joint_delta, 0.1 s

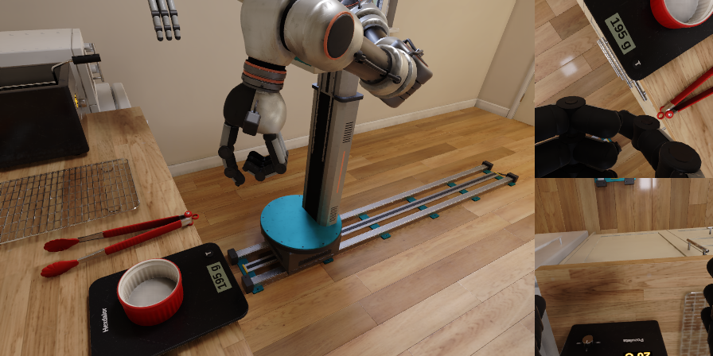R joints 113 2 -96 56 -68 98 144, 577 42 302, 0 0 -100, 0 100 0, 126, tips 0 -75 145, 23 74 147, 0 74 147, -23 74 147. L joints 63 65 -30 60 -115 99 -50, 602 641 171, 25 -1 -97, 79 -57 21, 0, tips 0 0 145, 23 -11 108, 0 -12 109, -23 -11 108. Torso joints 727. Base. Camera 763 1035 451, -39 -73 -56, -89 46 2

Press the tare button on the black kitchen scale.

L511468497438461444547500t500500500i500500500m500500500r500500500
